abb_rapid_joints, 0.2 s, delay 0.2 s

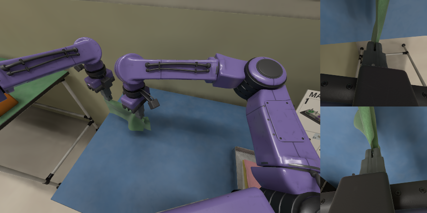R joints 107 21 86 98 -39 -109 67, 445 -2 185, 0 0 -100, 71 -71 0, 2. L joints 120 23 59 78 -29 -97 -62, 572 126 185, 0 0 -100, -71 71 0, 2. Torso joints 743. Base. Head -12 50. Camera 126 -16 605, 63 -13 -77, -21 -98 0
T_ROB_R: MoveAbsJ [106.6,20.7,86.0,97.9,-38.9,-109.2,66.7], vmax, fine, tool0;
T_ROB_R: g_MoveTo 2.0;
T_ROB_L: MoveAbsJ [120.3,23.5,59.1,77.8,-29.5,-96.5,-61.6], vmax, fine, tool0;
T_ROB_L: g_MoveTo 1.8;
Set_torso [743.2];
Set_base [0.0,0.0,0.0];
Set_head [-12.1,50.0];

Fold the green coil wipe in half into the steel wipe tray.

T_ROB_R: MoveAbsJ [107.2,21.0,86.0,99.2,-38.7,-109.1,67.6], vmax, fine, tool0;
T_ROB_R: g_MoveTo 0.0;
T_ROB_L: MoveAbsJ [121.2,24.2,59.0,79.7,-29.9,-96.2,-60.9], vmax, fine, tool0;
T_ROB_L: g_MoveTo 0.6;
Set_base [-42.9,0.0,0.0];
